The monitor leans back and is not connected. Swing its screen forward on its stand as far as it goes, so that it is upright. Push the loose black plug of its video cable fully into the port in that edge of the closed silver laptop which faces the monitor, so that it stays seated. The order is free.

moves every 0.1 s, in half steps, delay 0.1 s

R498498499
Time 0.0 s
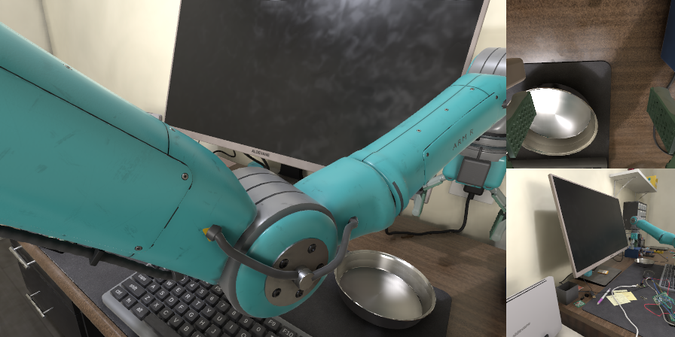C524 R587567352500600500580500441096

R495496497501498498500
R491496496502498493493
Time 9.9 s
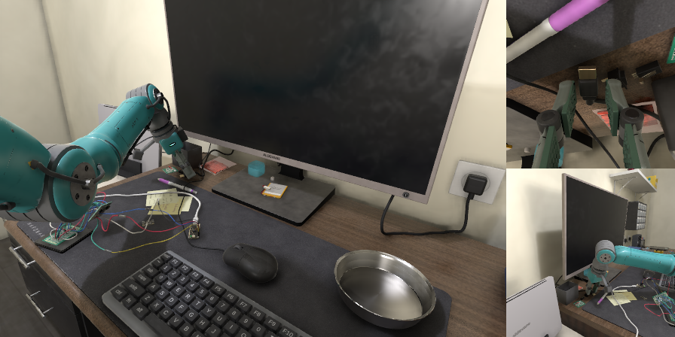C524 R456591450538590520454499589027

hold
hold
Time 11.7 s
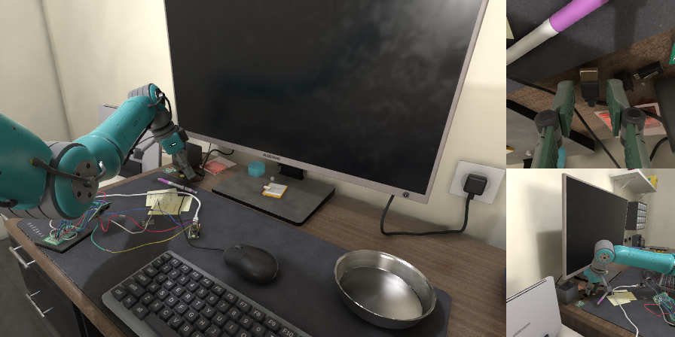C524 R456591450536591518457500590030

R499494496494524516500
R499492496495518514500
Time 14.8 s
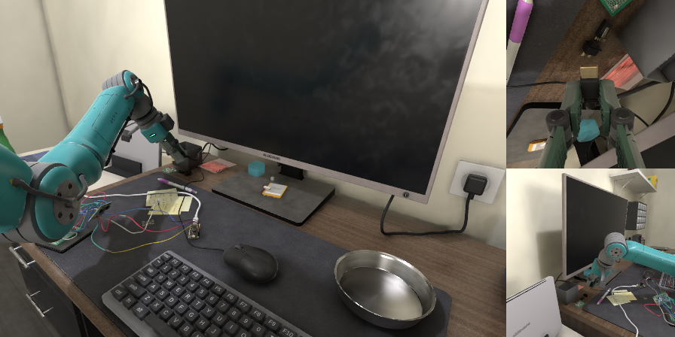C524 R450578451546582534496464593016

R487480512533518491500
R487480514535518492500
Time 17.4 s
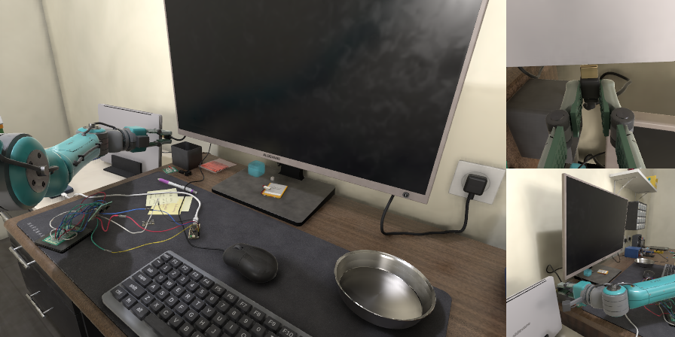C524 R432575481562515577508401513016

R497498497511496516500
R496500499511494516500
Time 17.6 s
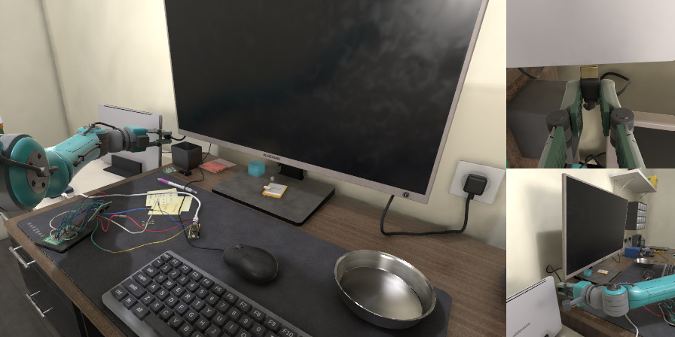C524 R432575481561516578511401511016

R496498501508494512500
R498498501
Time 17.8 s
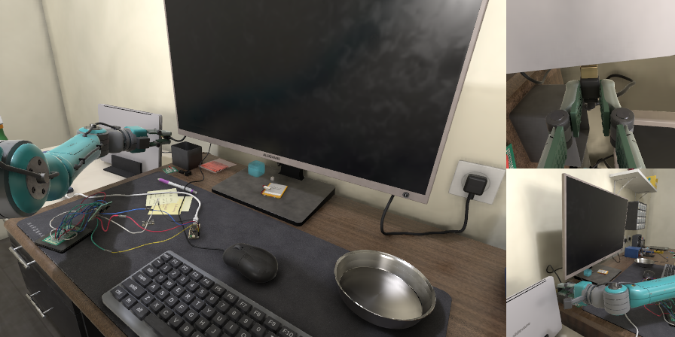C524 R431575481558516580517402508016

R498498501502500501500
R498496501
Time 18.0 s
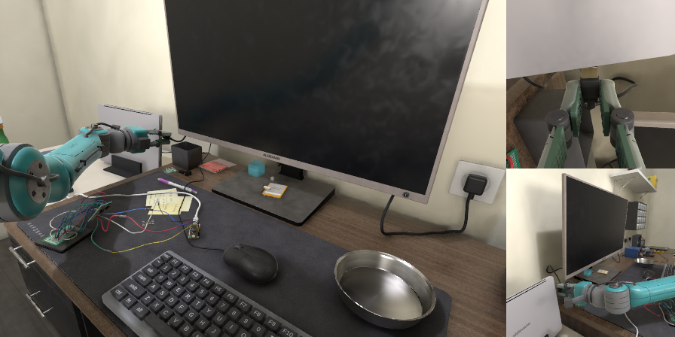C524 R431575481556517581520402507016

R500496500
hold
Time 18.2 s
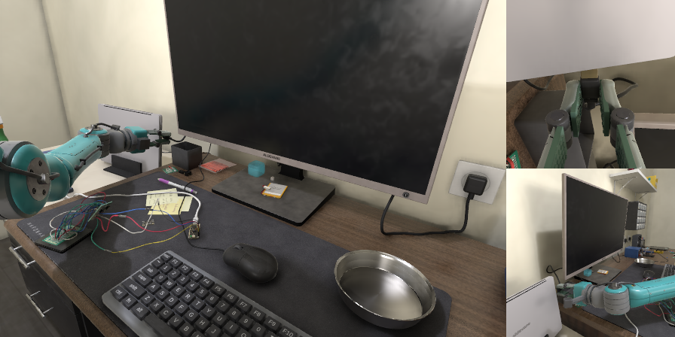C524 R431575482557516581520402506016

R500496500
R500498500
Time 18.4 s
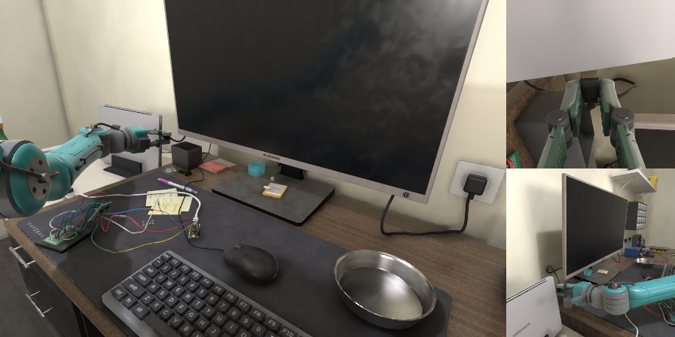C524 R431575482557517581520402506016

R499500498
R497500497499500498500
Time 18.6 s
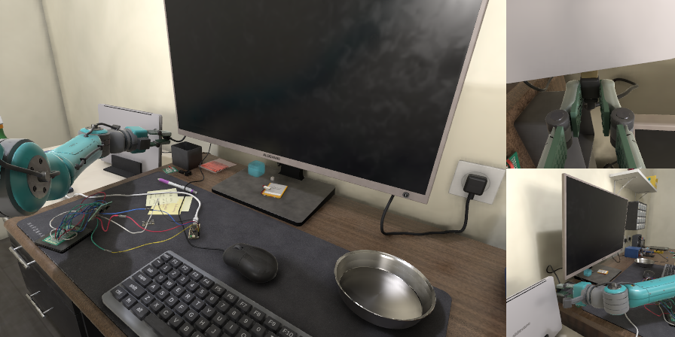C524 R431576482557516581520402506016

R497500497496500495500
R495496497495500491500
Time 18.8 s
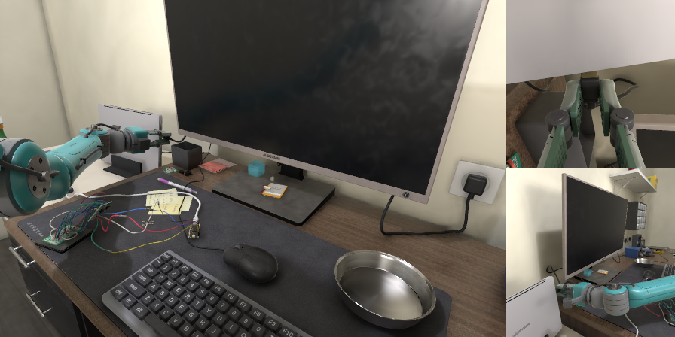C524 R431576482557516581519402506016

R495496497492500488500
R494494500491498484500
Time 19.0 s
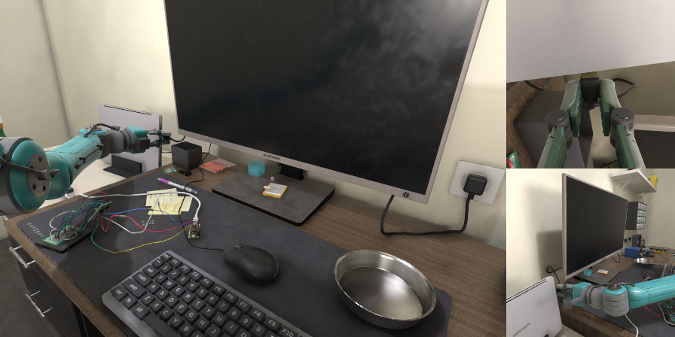C524 R431576482557516580516402507016

R494492500491498484500
hold
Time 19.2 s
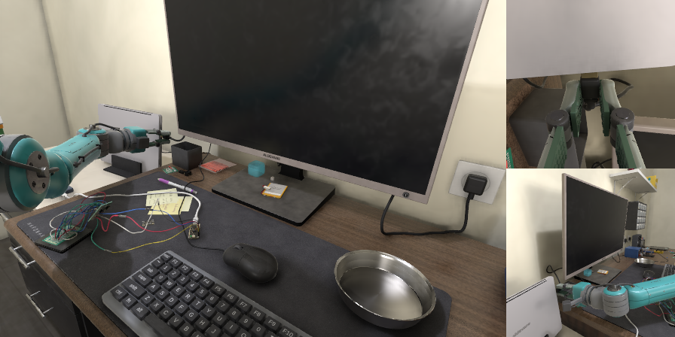C524 R431575482558515580511401510016

hold
hold
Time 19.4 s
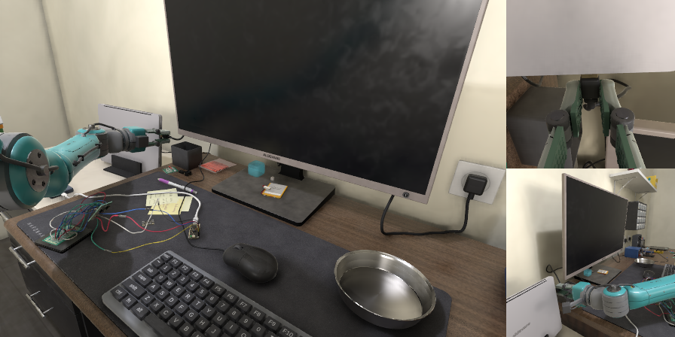C524 R430575482559514580507401513016

hold
R494504500507502511500
